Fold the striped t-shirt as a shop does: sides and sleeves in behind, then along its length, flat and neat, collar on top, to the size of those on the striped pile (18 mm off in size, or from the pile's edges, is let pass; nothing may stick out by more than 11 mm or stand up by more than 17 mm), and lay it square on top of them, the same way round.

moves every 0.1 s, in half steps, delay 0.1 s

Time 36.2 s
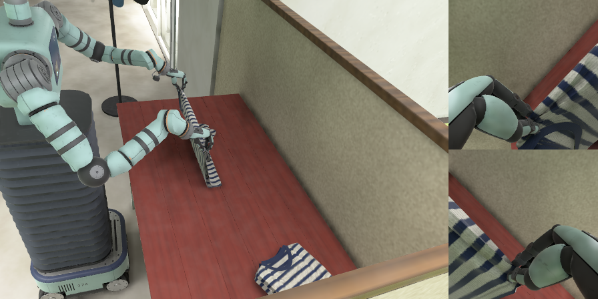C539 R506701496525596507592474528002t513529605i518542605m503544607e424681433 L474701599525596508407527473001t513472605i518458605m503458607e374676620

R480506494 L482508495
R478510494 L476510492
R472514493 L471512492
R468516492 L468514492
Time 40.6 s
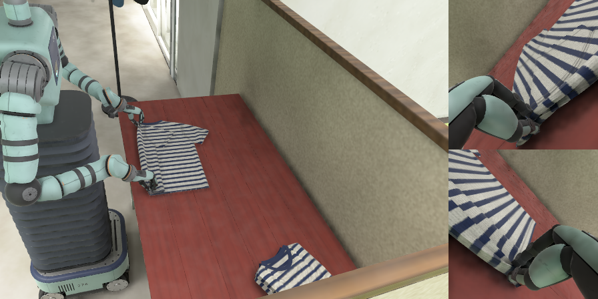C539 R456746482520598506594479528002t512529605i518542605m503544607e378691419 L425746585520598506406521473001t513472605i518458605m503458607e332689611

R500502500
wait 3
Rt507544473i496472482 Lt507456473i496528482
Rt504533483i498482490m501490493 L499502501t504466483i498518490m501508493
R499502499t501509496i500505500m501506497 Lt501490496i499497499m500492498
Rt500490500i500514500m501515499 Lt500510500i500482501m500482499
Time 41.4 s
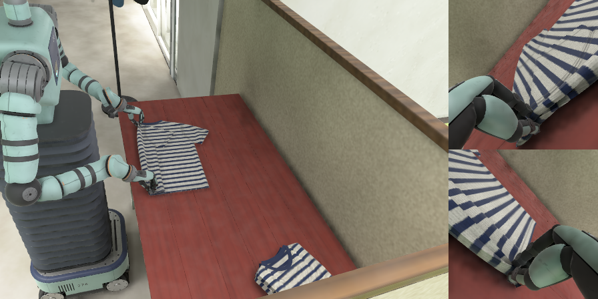C539 R456746482520598506594479528002t512528605i518542606m502544607e378691419 L425746585520598506406521473002t512472605i518458605m503458606e331689611

Rt501486500i500519499m501516499 Lt500513499i500481499m501484499
Rt500483500i500519499m501515500 Lt500516500i500481499m501486500
Rt500492500i500509500m501507500 Lt500507500i500492499m500494500
Rt500498500i500502500m501502500 L499502499t500502500i500499500
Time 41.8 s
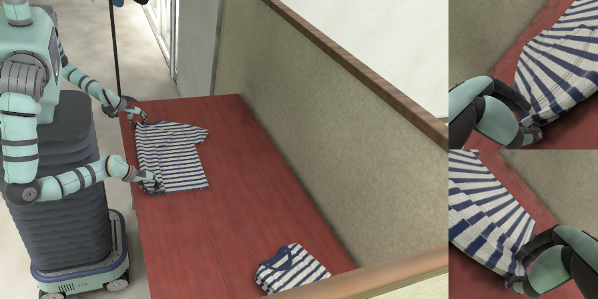C539 R456746481520598506594479528031t513518605i518561605m503561605e378691418 L425746585520598506406521473030t512482604i517439605m504440605e331689611

Rt500501500i500498500m500499500 Lt500499500
R497502500 L499502499
R496504498 L496502498499500501500
R496504498 L496504498
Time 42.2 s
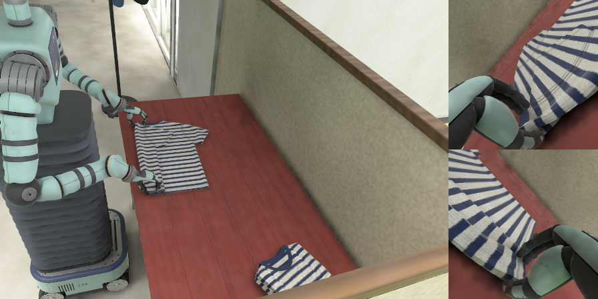C539 R456746481520598506594479528034t513516605i518563605m504563605e377691418 L425746585520598506406521473034t512484604i517437605m503437605e331689611

R493502498 L496504498
R493502498 L494502500e500496503
R494504497 L494502500e500496503
R496504498 L496504498e499500501
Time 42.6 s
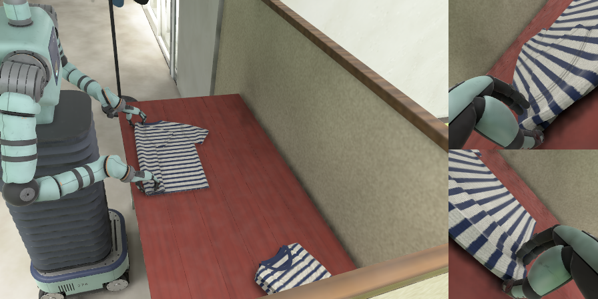C539 R455747481520598506594479528034t513516605i518563605m503563605e376691418 L424747585520598505406521472034t512484604i517438605m503437605e331689611

R496504498 L496504498e497500500
R496502498 L496502498e496500498
R496502498 L496502498e496500498
R496504498 L496504498e499500499
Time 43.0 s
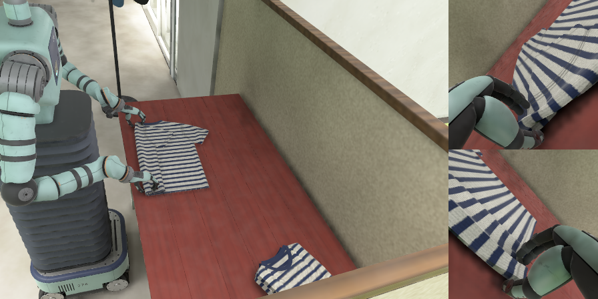C539 R454747481520598506594479528034t513516605i518563605m503563605e375691418 L423747584520598505406521472034t512484604i517438605m503437605e330689611

R497502500
hold
hold
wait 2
R499494499 L496494501
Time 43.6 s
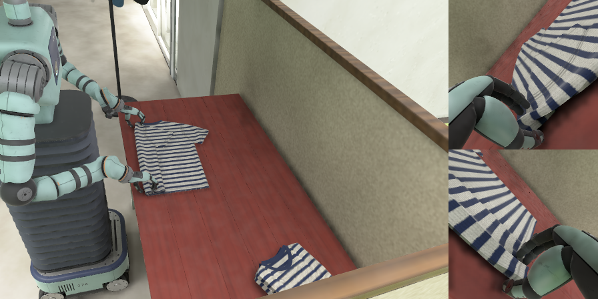C539 R453747480520598506594479528034t513516605i518563605m503563605e375690418 L423747584520598505406521473034t512484604i517438605m503437605e330689611

R499486496 L494486503
R499474493499500501500 L496474504501498501500
R499464493 L494464505
R500460494 L497460506
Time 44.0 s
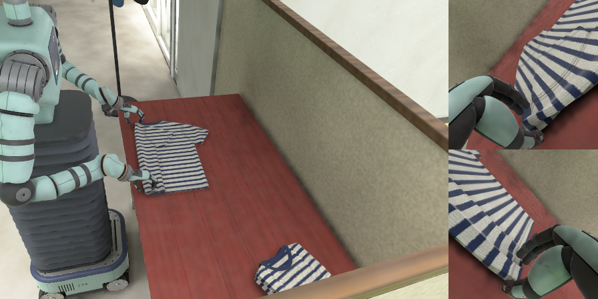C539 R453743480520598506594479528034t513516605i518563605m503563605e375689416 L422743585519598506406520472034t512484604i517438605m503437605e328688612

R502462496500500503500 L500460503e499490517
R506462500 L506462503500500503500
R511462503498500504500 L513462505498500504500
R520464506498500504500 L518462505498500504500
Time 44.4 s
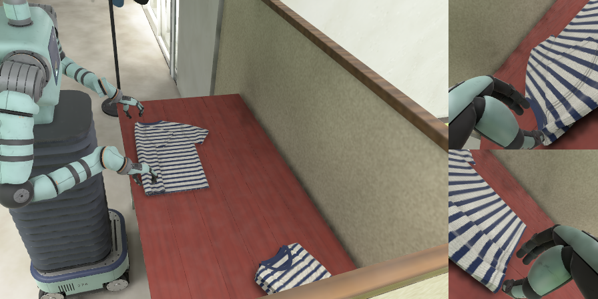C539 R453734479518598506594481528034t513516605i518563605m503563605e376688413 L421734586518598506406519472034t512484604i517438605m503437605e328686615

R527464508500500506500e540496498 L525464504498500504500
R529466508500500506500 L532466505498500504500
R531470509498500504500 L534470504498500504500
R527478508 L527478502498500504500
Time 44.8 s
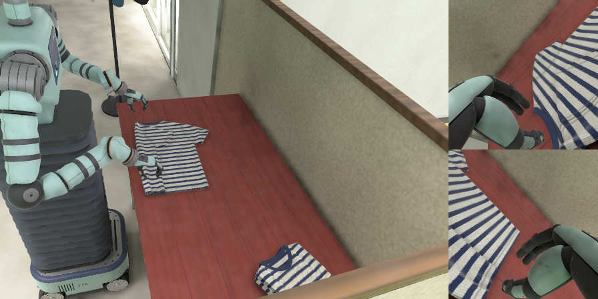C539 R458726480514599505595485528034t513516605i518563605m503563605e384687413 L427725587515599505405516472034t512484604i517438605m503437605e334686616

R518486505499500501500 L518486502
R507494502
hold
hold
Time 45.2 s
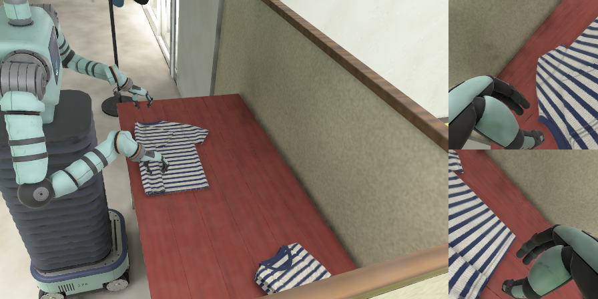C539 R462722482513599504595487528034t513516605i518563605m503563605e389688415 L431722587513599504405514471034t512484604i517438605m503437605e339686617

L500502500
R500502500
L501504501
hold
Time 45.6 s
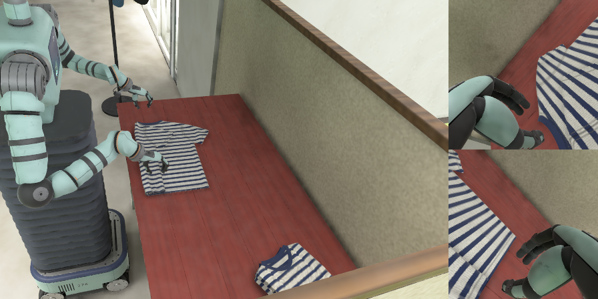C539 R462722482513599504595486528034t513516605i518563605m503563605e389688415 L431722587513599504405514471034t512484604i517438605m503437605e339686616

hold
hold
R506500503t500505500i500496500m500495500 L508500500t500499500i500501500m500501500
R513498505500500503500 L521498499500500503500t501490498i500506499m500503499
R525494506t500505500i500496500 L538494500t500499500i500501500m500502500e545502501
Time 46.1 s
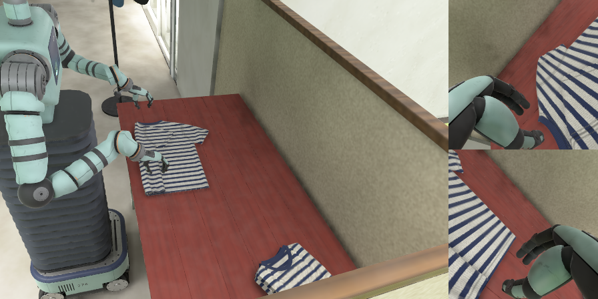C539 R463722482513599504595486528032t513517605i518562605m503561605e389688415 L432722587513599504405514471033t512484604i517438605m503438605e340686616

R536492512500500503500t501509498i500494499m500497499 L557492499500500503500t500494500i500504500m500502500
R545490516498500504500t500501500i500499500m500499500 L571490499498500504500t502481495i500513497m501507499
R549486517t500507498i500496499m500497499 L578486498t500498500i500502500m500501500
R550486519500500503500t499497501i500501501m500500501 L581484498498500504500t499506501i500496501
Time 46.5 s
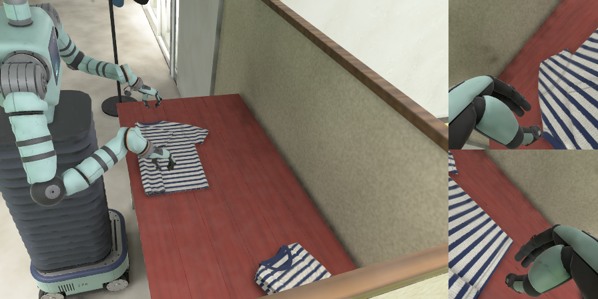C539 R470720484510599503595489528019t513524604i518556605m504557605e397688419 L444720587510599504405511471018t513474603i517445604m503442605e353687615

R552486517498500504500 L581484498498500504500m500498501
R552486517498500504500 L581484498497500503500e578478490
R552484517500500503500 L581486498499500501500
R549484517500500503500 L579486500500500503500
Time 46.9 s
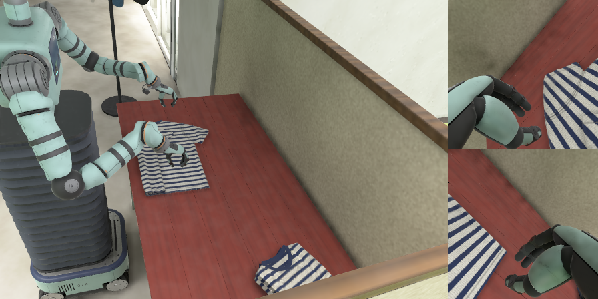C539 R482716488507600502596493528022t512522605i518557606m504557606e409687425 L462716587507600502404507471025t512479604i517441605m504441605e371684612

R549486517498500504500 L579486500498500504500
R552486517498500504500 L579484500
R550486519 L579484500500502503500
R549486517500500503500 L579484500500502503500
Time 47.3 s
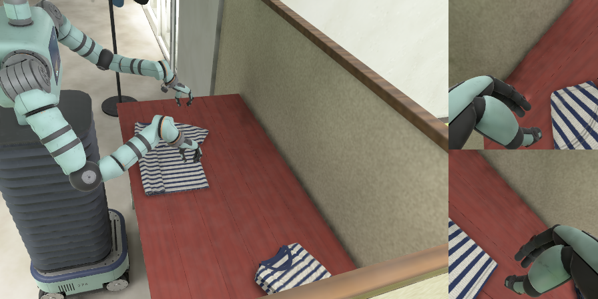C539 R494713492504600501596496528022t512522605i518557606m504557606e420684432 L481713586504600501404504471026t512480604i517441605m504441605e388678607

R548484516498500504500 L578486498499500501500
R543486514 L571488499499500501500
R536488512499500501500 L559488499499500501500
R524492511 L541492500
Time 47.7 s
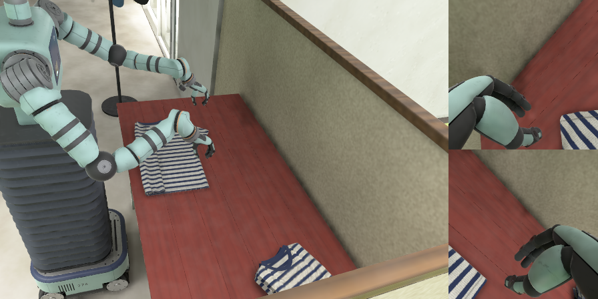C539 R505710496501600500596499528022t512522605i518557606m504557606e429679439 L498710586500600500404500472026t512480604i517441605m504441605e403667599

R514496506500500500500 L524496499500500500500
R504498502 L508498500
L500500500
hold
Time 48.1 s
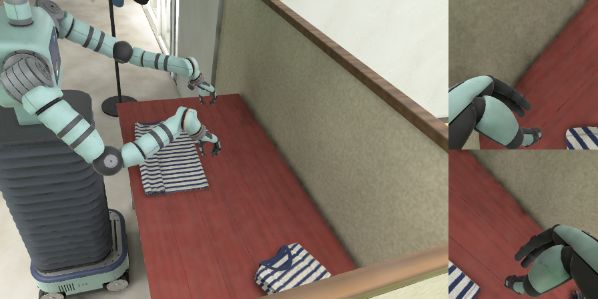C539 R509708497500600500596500528022t512522605i518557606m504557606e432677442 L505708586499600500404499472026t512480604i517441605m504441605e410661594

hold
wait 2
L496500501
R497500500
L496500498
